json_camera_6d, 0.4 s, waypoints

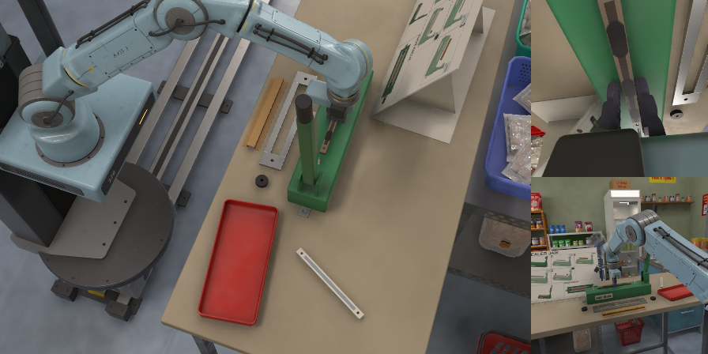R 165 -132 1471, 3 45 89, -94 -30 19, 18. Base. Camera 1329, -3 -46 -89
{"arm": {"position": [0.165, -0.132, 1.471], "rotation": [-0.349, 0.840, -0.416, -0.937, -0.297, 0.186], "gripper": 0.018}, "base": [0.000, 0.000, 0.000]}

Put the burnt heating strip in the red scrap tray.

{"arm": {"position": [0.161, -0.133, 1.471], "rotation": [-0.349, 0.839, -0.418, -0.936, -0.297, 0.187], "gripper": 0.018}, "base": [0.000, 0.000, 0.000]}
